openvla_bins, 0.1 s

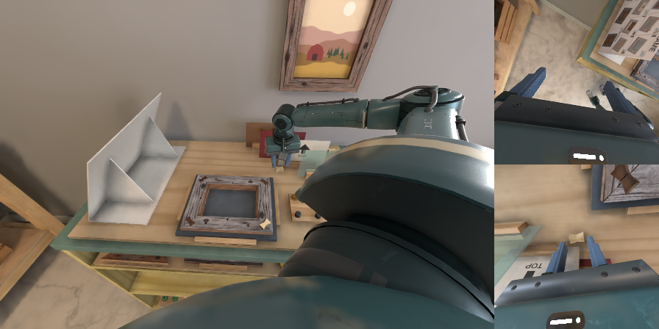R 124 -4 704, 7 64 77, -99 11 -1, 38. L -580 -14 173, -7 47 88, 98 -13 15, 110. Base. Head -45 42. Camera 522, 0 -74 -67

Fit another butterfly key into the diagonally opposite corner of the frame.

128 131 130 128 128 128 88 128 128 128 128 128 128 255 128 128 128 128 128
